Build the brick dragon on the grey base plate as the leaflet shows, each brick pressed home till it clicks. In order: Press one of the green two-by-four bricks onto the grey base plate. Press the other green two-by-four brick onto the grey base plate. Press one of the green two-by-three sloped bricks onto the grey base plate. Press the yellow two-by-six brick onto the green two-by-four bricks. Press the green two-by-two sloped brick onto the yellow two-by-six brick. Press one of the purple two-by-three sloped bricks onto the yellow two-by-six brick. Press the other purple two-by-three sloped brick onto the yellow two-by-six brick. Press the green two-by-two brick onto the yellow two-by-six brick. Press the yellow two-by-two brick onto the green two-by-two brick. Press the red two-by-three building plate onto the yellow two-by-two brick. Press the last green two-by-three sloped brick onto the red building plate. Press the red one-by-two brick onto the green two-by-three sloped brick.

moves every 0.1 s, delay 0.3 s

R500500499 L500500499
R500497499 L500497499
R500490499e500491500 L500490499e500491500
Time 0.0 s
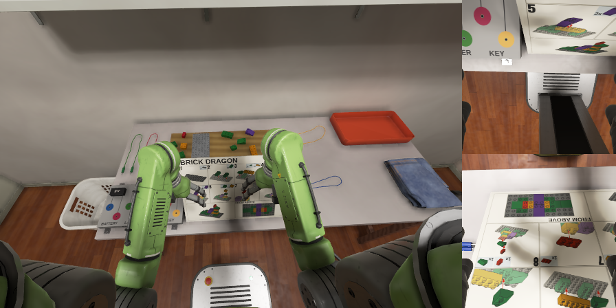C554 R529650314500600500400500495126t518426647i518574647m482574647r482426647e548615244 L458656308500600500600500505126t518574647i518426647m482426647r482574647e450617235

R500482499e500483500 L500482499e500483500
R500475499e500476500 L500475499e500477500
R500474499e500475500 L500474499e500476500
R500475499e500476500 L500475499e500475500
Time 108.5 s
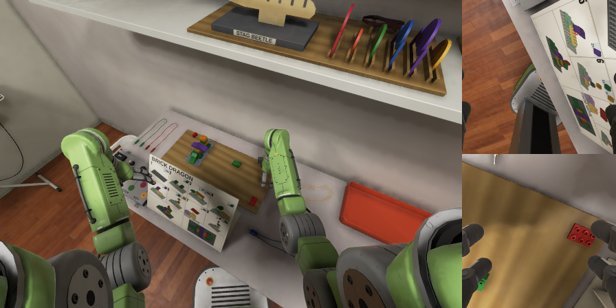C554 R540692352500600500496500400091t518444647i518552647m482553647r482447647e546632276 L411656318500600500581500558126t518574647i518426647m482426647r482574647e443617252

R487519480500466500500t500508498i500488486m500488485r500513485
R487524480500467500500t500509495i500495493m500489488r500510489
R487529481500469501500t500509491i500497496m500496493r500504494
R489531483500472501500t500510488i500498498m500497497r500502498
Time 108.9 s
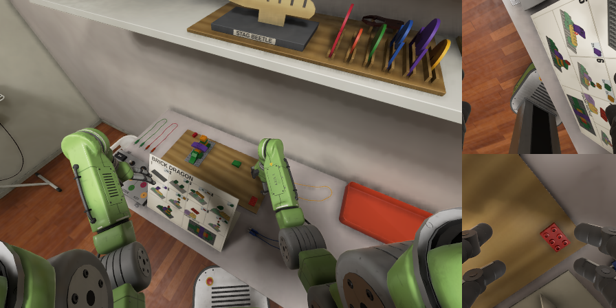C554 R535696344500600500544500410066t518453647i518535638m482538640r482462639e545634268 L411656318500600500581500558126t518574647i518426647m482426647r482574647e443617252

R491530485500477500500t500511491i500498498r500502499
R493528488501482500500t500512498i500488495m500487495r500513495
R496524492501487500500t500498501i500499500m500499500r500501500
R498518495500492501500t500498497i500502501r500498501
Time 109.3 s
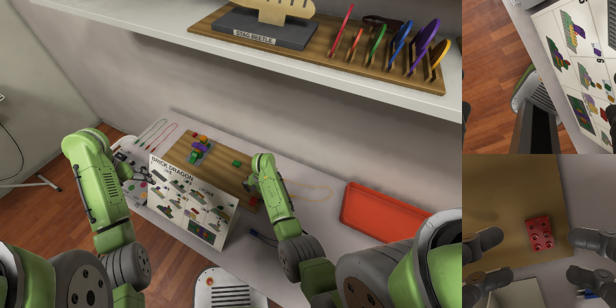C554 R529708336500600499578499437048t518466636i518530631m482531631r482470631e545637262 L411656318500600500581500558126t518574647i518426647m482426647r482574647e443617253

R499511498t500498495
R500507498
Ri500501500
hold
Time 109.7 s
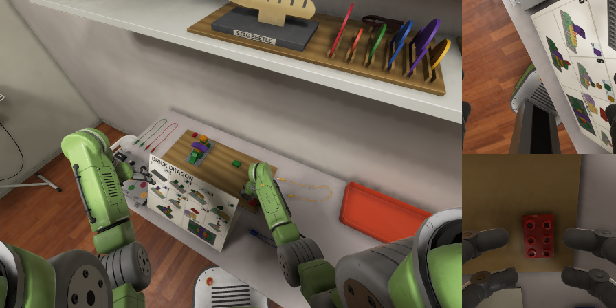C554 R527717334500600500587500452043t518468633i518528630m482528630r482473630e545639260 L411656318500600500581500558126t518574647i518426647m482426647r482574647e443617253

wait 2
R500505500
R500509499
R500513499
R501513499
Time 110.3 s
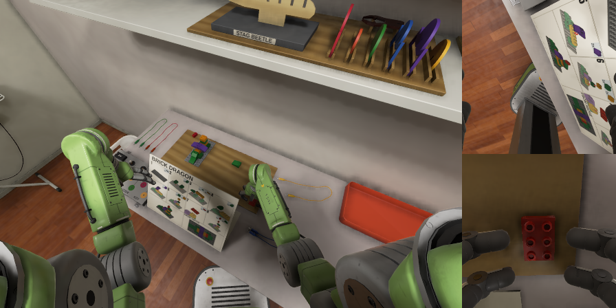C554 R527719334500600500587500451043t518470630i518529631m482529630r482471631e545639260 L411656318500600500581500558126t518574647i518426647m482426647r482574647e443617253

R501511499
R500506500501500500500
hold
hold
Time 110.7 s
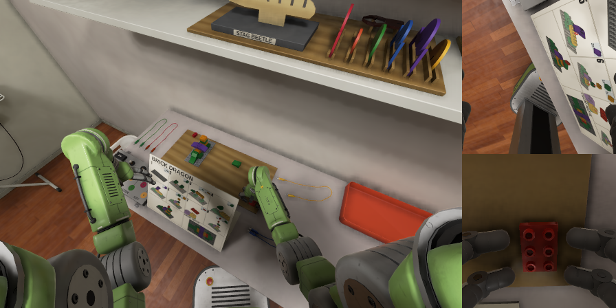C554 R527724333500600499587500451043t518470630i518529631m482529630r482471631e544640261 L411656318500600500581500558126t518574647i518426647m482426647r482574647e443617252

hold
Rt500504500i500498500m500498500r500502500
Rt500509500i500492500m500492500r500508500
Rt500512500i500488500m500488500r500512500
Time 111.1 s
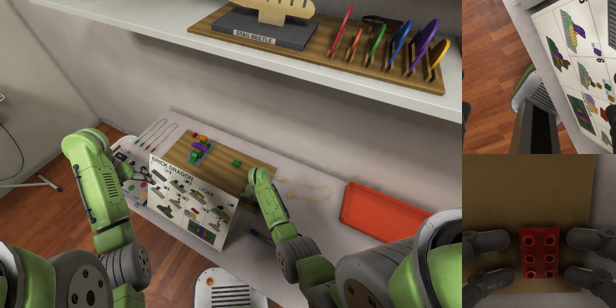C554 R527725334500600500587500451043t518470630i518529630m482529630r482471630e544640262 L411656318500600500581500558126t518574647i518426647m482426647r482574647e443617253

Rt500510500i500488500m500488500r500512500
R501501498t500504501i500492501m500489501r500510501
Rt500501497i500490495m500491495r500509495
Rt500508493i500480488m500481488r500519488
Rt500512490i500476483m500476483r500524482
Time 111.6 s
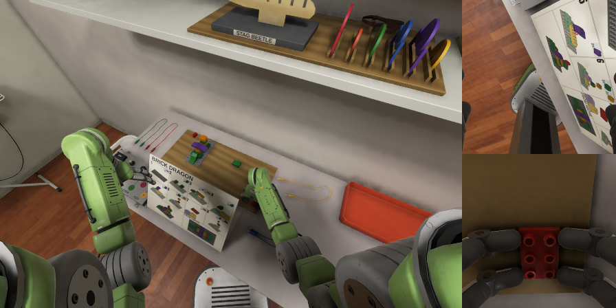C554 R527725334500600500587500451027t518479631i518522631m482522631r482479631e544640262 L411656318500600500581500558126t518574647i518426647m482426647r482574647e443617253

Rt500513492i500478486m500478486r500524485
R500498498m500477486r500524485
R500492498t501514492i500477486m500476485r500525484
R501482499
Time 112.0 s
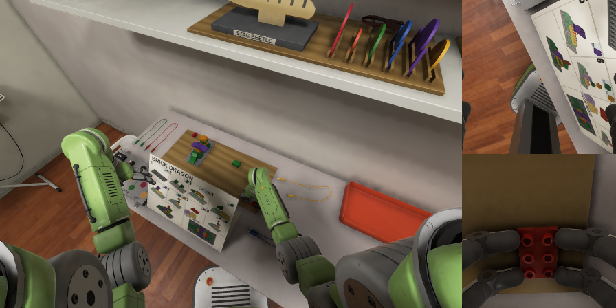C554 R527725334500600500587500451026t518478630i518520630m482520630r482479630e544640262 L411656319500600500581500558126t518574647i518426647m482426647r482574647e443617253

R502473500t501515492i500476485m500475484r500526483
R508465504500499500500
R516459509500498500500
R528457516500497500500
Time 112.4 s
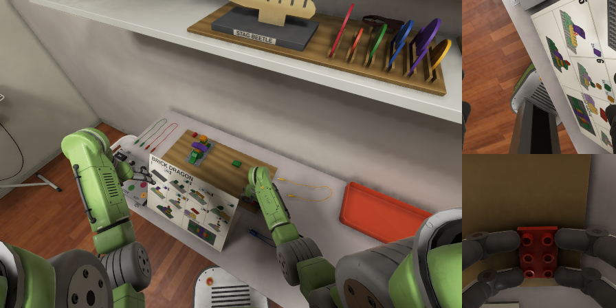C554 R527722333500600500587500451026t518478629i518520630m482521630r482479630e545640260 L411656318500600500581500558126t518574647i518426647m482426647r482574647e443617252

R538459522499496499500
R545464527499496499500
R545472527499496500500
R538482522500496500500
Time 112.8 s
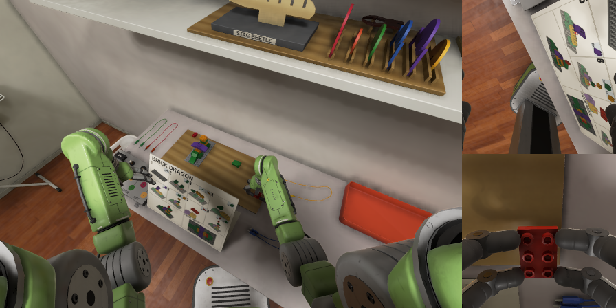C554 R534706338500600501589501454026t518479630i518520630m482521630r482479630e546637261 L411656318500600500581500558126t518574647i518426647m482426647r482574647e443617253

R528489516500497499500
R517494508
R507498503
R502500500
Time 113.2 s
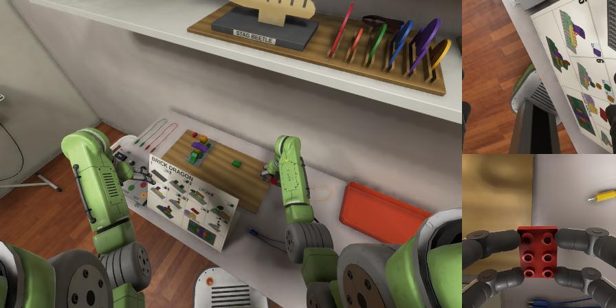C554 R551694348499600500591501459026t518479630i518520630m482521630r482479630e549631270 L411656318500600500581500558126t518574647i518426647m482426647r482574647e443617252

hold
hold
hold
B503503500
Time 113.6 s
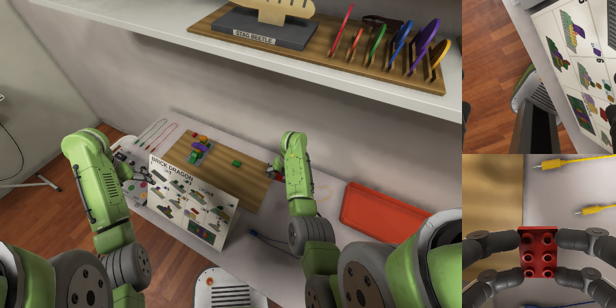C554 R556693351500600500592500460026t518479630i518520630m482521630r482479630e551630274 L411656318500600500581500558126t518574647i518426647m482426647r482574647e443617252

Ri500475484r500527482 B507510499
B512517498
B517524497
B522530497
B527537496
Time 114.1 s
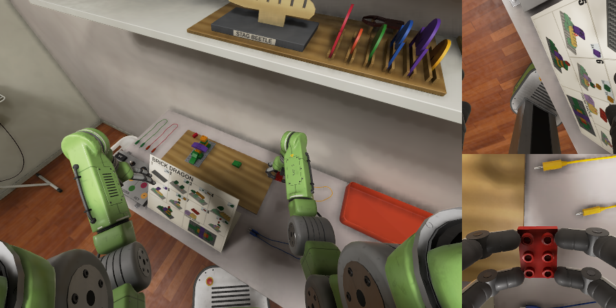C554 R555693351500600500592500460026t518479630i518520630m482521630r482479630e549630275 L410655319500600500581500558126t518574647i518426647m482426647r482574647e441617253

B531542496
B534546495
B537550495
B539554494
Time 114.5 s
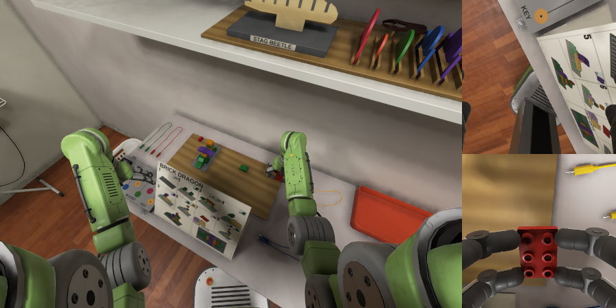C554 R555693351500600500592500460026t518479630i518520630m482521630r482479630e550630274 L410656319500600500581500558126t518574647i518426647m482426647r482574647e442617253

B541556494
B543558494
B543559494
B543558494
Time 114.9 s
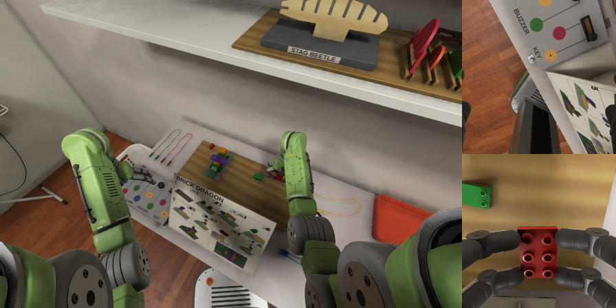C554 R556693351500600500592500460026t518479630i518520630m482521630r482479630e550630274 L410656319500600500581500558126t518574647i518426647m482426647r482574647e442617253

B542557494
B541555494
B539553494
B536549495
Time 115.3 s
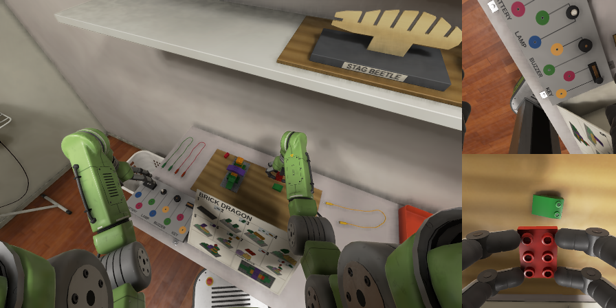C554 R556693351501600500592499460026t518479630i518520630m482521630r482479630e548630276 L411656318500600500581500558126t518574647i518426647m482426647r482574647e440617255

B532545496
B529539496
B525534496
B520528497
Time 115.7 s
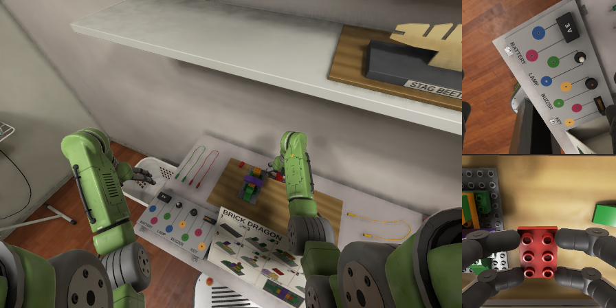C554 R556693350501600500592499460026t518479630i518520630m482521630r482479630e551630273 L411656318500600500581500558126t518574647i518426647m482426647r482574647e443617252

B515522498
B511514498
B506507499
hold
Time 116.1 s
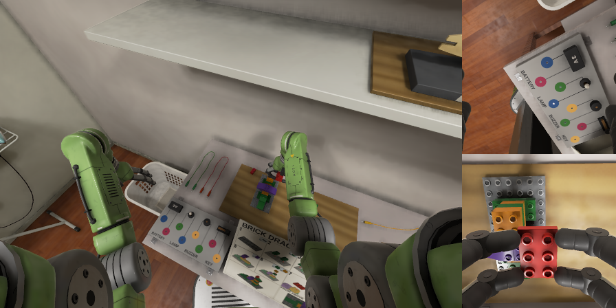C554 R557693350501600500592499460026t518479630i518520630m482521630r482479630e552630272 L411656318500600500581500558126t518574647i518426647m482426647r482574647e444617251

hold
hold
hold
hold
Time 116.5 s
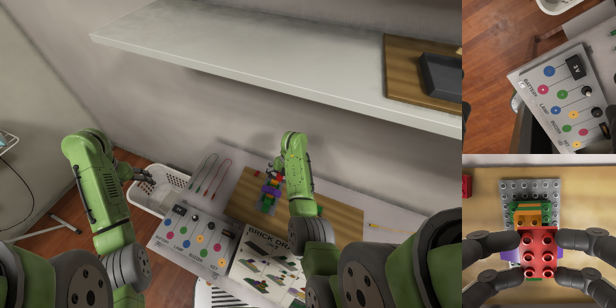C554 R557693350501600500592499460026t518479630i518520630m482521630r482479630e552630272 L411656318500600500581500558126t518574647i518426647m482426647r482574647e444617251

Rr500527481
R498502502501500501500
R498505504
R497509507502500502500
